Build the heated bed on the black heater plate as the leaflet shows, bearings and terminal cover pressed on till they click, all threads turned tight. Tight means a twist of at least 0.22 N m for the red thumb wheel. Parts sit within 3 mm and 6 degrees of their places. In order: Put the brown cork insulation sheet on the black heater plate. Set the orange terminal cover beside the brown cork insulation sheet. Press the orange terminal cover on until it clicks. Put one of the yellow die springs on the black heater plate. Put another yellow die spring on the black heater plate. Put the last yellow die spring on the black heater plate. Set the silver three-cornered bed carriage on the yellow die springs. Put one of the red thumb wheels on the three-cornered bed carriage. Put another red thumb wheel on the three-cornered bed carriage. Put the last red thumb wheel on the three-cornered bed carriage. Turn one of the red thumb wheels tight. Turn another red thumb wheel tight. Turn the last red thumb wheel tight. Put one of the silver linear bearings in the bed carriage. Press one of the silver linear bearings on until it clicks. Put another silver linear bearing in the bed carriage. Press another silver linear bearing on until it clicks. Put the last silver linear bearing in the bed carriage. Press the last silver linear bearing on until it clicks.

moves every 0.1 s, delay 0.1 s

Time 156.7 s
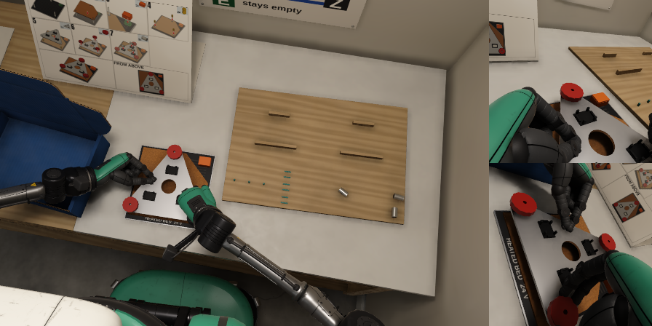C572 R468773306500600499455501589030t515522624i525567625m506567625r490543556l478542551e550720237 L440776327574562473465501406000t516451622i517445626m506455563r490457556l478458551e332705282

R498505495500556499500
R499506495499557499500
R499505496499548498500
R499505496498527498500e470517503
R499505496498509499500t503510498m499490497
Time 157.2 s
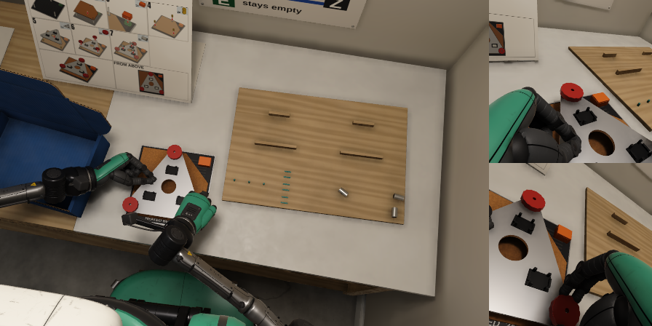C572 R468773305499600501545500589030t513524623i525569625m507570625r490543556l478542551e527741232 L440776327574562473465501406000t516452622i517445626m506455563r490457556l478458551e332705282

hold
hold
R500500501500500500500
hold
R500501500
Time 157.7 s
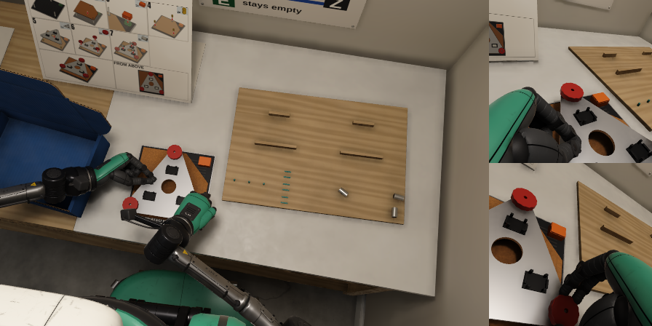C572 R468773306499600501548500588030t515523624i525568625m506569625r490543556l478542551e524742233 L440776327574562473465501406000t516452622i517445626m506455563r490457556l478458551e332705282

Rt502512498i498490498m500492498
R500500501500500500500
hold
Li509545470
Lt505466476
R500500501 Lt505467476i509544470
Li509543471
Lt505468476
Lt505468476i510541472
Rt501512498i498492498m500494498 Li509542472
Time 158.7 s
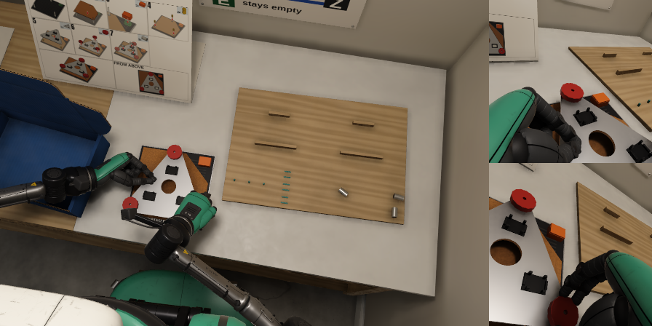C572 R469773306499600501548500588030t515522624i525567626m506568625r490543556l478542551e524742233 L440776328574562473465501406000t516453621i517446626m506455563r490457556l478458551e332705282

Rt500505499i499496499m500497499 Lt505466477
Rt500499500i500501500m500501500 Li510542472
Lt505466478
Rt500499500i500502500m500502500 Lt506465478
Rt500498500i500502500m500502500 Li510543471
Rt500496500i500504500m500504500
hold
Rt500499500i500505500m500504500r500499502l500499501 Lt506465478i510544471
Rt500501500i499503500r500496504l501497503 Li510545470
